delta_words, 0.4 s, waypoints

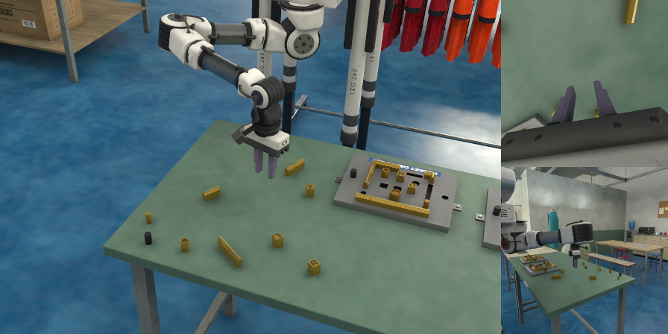R 46 844 1192, 1 100 0, -77 0 64, 31. Base. Camera 927, 1 57 82, 100 -1 0

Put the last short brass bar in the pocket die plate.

R left 139 down 29 near 10 cw 13 B500500500
